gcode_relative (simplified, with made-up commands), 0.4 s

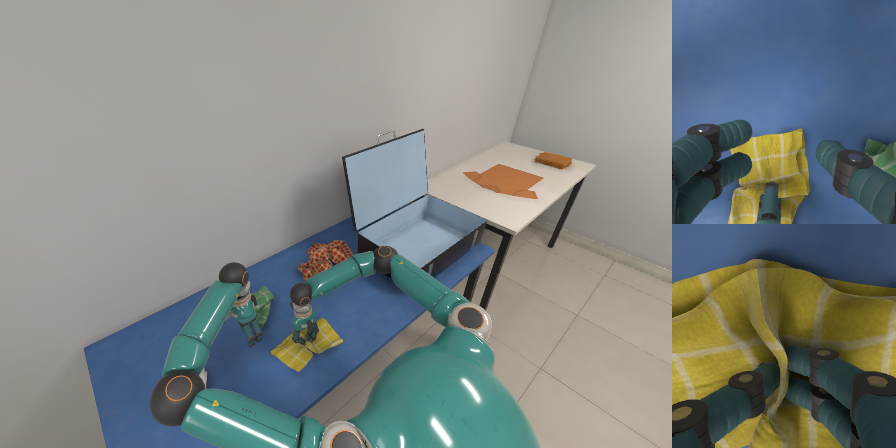R 520 14 18, 0 -1 -100, -5 -100 1, 0, tips 0 -9 146, 12 6 147, -12 7 147. L 534 202 203, 0 0 -100, 100 -1 0, 40, tips 0 29 146, 12 -28 147, -12 -28 146. Base. Camera -111 397 1011, 63 -53 -56, -65 -76 -1

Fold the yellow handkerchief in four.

T1 G91 G1 X-0.2 Y0.2 Z23.4
T1 M100 (thumb) 0.0 3.8 -3.4
T1 M100 (index) 0.0 -3.6 -2.4
T1 M100 (middle) 0.0 -3.5 -2.4
